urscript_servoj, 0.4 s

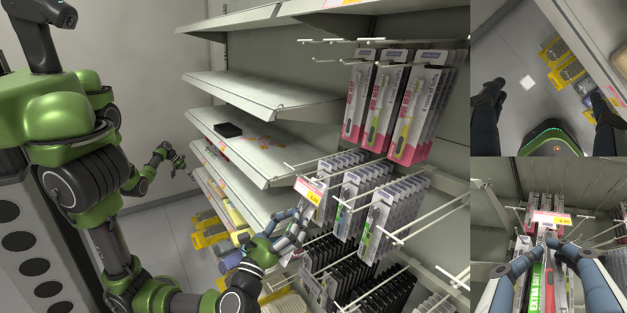R joints 47 -5 120 111 -78 -12, 487 -403 1046, 76 -4 64, -17 -98 14, 9, tips 0 -16 146, 12 5 145, -12 16 147. L joints 55 10 93 42 -95 83, 422 571 635, 16 17 -97, 72 -70 0, 126, tips 0 75 145, 12 -74 147, -12 -74 147. Torso joints 436. Camera 180 -714 1418, 39 80 -45, 90 -44 -1
servoj([0.8265, -0.0899, 2.0988, 1.9418, -1.3686, -0.2108]) # right
rq_move(237) # right
set_thumb([0.000, -0.016, 0.146]) # right
set_index([0.012, 0.005, 0.145]) # right
set_middle([-0.012, 0.016, 0.147]) # right
servoj([0.9589, 0.1697, 1.6199, 0.7278, -1.6621, 1.4425]) # left
rq_move(0) # left
set_thumb([0.000, 0.075, 0.145]) # left
set_index([0.012, -0.074, 0.147]) # left
set_middle([-0.012, -0.074, 0.147]) # left
set_torso([0.436])

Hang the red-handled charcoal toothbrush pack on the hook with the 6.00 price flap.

servoj([0.8091, -0.0657, 2.0683, 1.9453, -1.3641, -0.2262]) # right
rq_move(255) # right
set_thumb([0.000, -0.012, 0.144]) # right
set_middle([-0.012, 0.009, 0.144]) # right
